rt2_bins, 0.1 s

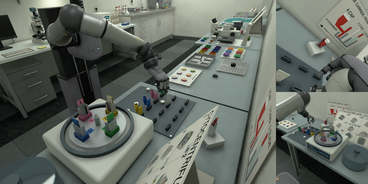R 574 -27 119, 7 -1 -100, 94 -32 7, 11, tips 13 23 104, 13 56 105, 6 37 62, -8 33 55. Base. Camera 855 -568 489, -52 67 -52, 81 59 -5

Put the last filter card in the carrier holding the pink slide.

0 129 137 124 128 128 137 220 128 128 128 128 128 128 128 128 128 128 128 128 128 128 128
